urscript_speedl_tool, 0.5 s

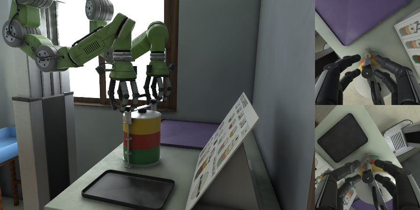R -113 159 798, 0 100 0, -63 0 78, 29, tips 19 -22 146, 18 22 146, -18 23 146, -18 -23 146. L 0 158 963, 0 100 0, 63 0 -78, 29, tips 18 23 147, 18 -22 147, -18 -23 147, -18 23 147. Base. Camera 384, 0 19 98, 100 -1 0

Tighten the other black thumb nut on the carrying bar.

speedl(in_tool([-0.019, -0.032, -0.001, 0.01, 0.01, -2.20]), a=5) # right
rq_move(218) # right
set_thumb([0.000, 0.015, -0.001]) # right
set_index([0.000, -0.015, 0.000]) # right
set_middle([0.000, -0.016, 0.000]) # right
set_ring([0.000, 0.016, 0.000]) # right
speedl(in_tool([-0.019, -0.031, -0.002, 0.01, 0.01, -2.21]), a=5) # left
rq_move(220) # left
set_thumb([0.000, -0.016, 0.000]) # left
set_index([0.000, 0.016, 0.000]) # left
set_middle([0.000, 0.018, 0.000]) # left
set_ring([0.000, -0.018, 0.001]) # left
set_base([0.000, 0.000, 0.000])
